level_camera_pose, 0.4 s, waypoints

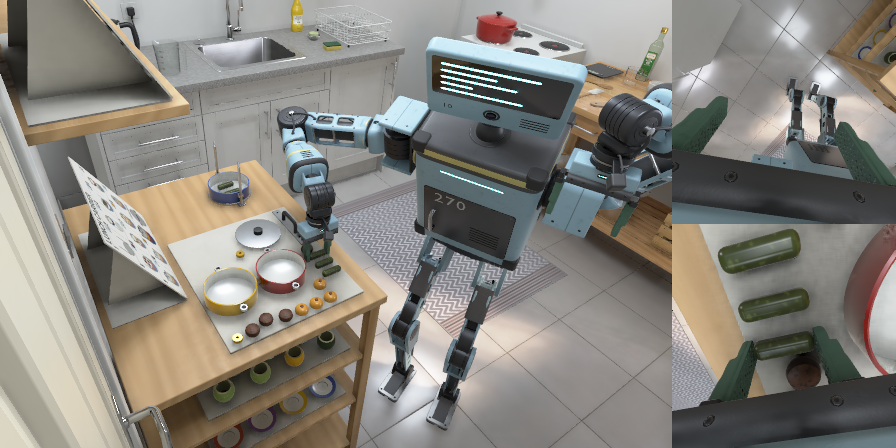R -2 947 1065, 0 100 0, -83 0 -56, 58. L 513 535 740, 0 100 0, -85 0 53, 110. Base. Camera 970, 4 62 79, 100 -6 0
R500737516500600500417500444058 L628634435500600500415500553110 B500500500

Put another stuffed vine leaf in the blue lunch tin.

R496724520501600500417501445056
